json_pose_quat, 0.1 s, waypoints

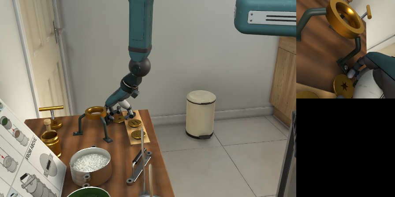R 546 40 851, -11 -11 -99, 97 20 -13, 27, tips 16 18 107, 16 76 108, 6 44 68. Base. Camera 61 868 1371, 37 -83 -41, -92 -39 -3
{"arm": {"position": [0.546, 0.040, 0.851], "rotation": [0.007, -0.629, -0.773, 0.076], "gripper": 0.027, "thumb": [0.016, 0.018, 0.107], "index": [0.016, 0.076, 0.108], "middle": [0.006, 0.044, 0.068]}, "base": [0.000, 0.000, 0.000]}

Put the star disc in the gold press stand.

{"arm": {"position": [0.546, 0.040, 0.860], "rotation": [0.011, -0.629, -0.774, 0.078], "gripper": 0.012, "thumb": [0.017, 0.022, 0.106], "index": [0.017, 0.071, 0.107], "middle": [0.006, 0.044, 0.066]}, "base": [0.001, 0.000, 0.000]}
